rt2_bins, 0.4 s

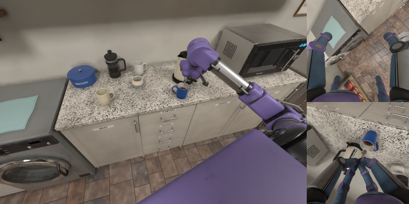R 563 -537 224, 46 -41 -79, 74 67 8, 1, tips 0 -10 178, 9 1 179, 0 10 179, -10 0 178. L 467 405 401, 43 -1 -90, -17 -98 -7, 195, tips 0 110 179, 110 0 179, 0 -110 179, -110 0 179. Camera 91 -38 670, 61 -33 -72, -47 -88 0

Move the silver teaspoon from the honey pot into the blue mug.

0 130 127 102 128 128 128 255 128 128 128 128 128 128 128 128 128 128 128 128 128 128 128 128 128 128 0 128 128 128 128 128 128 128 128 128 128 128 128
